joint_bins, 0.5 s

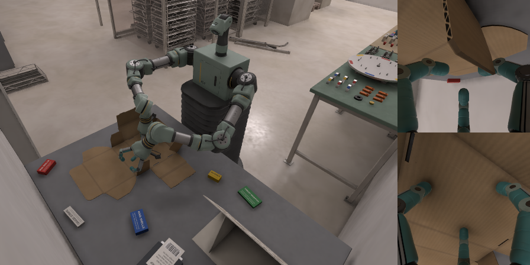R joints 90 14 -101 85 -116 93 134, 522 -25 17, 0 1 -100, 2 100 1, 110, tips 0 -63 146, 55 31 147, -55 32 147. L joints 65 22 -56 78 -150 79 105, 706 78 68, 55 -35 -76, 21 94 -28, 48, tips 0 32 132, 28 -16 133, -27 -16 133. Torso joints 287. Base. Camera 1033 838 976, -54 -51 -67, -72 69 5

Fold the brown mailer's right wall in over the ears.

128 128 128 128 128 128 128 201 128 128 128 128 128 128 128 128 128 133 141 124 164 126 156 143 86 128 128 128 128 128 128 128 128 128 128 128 128 128
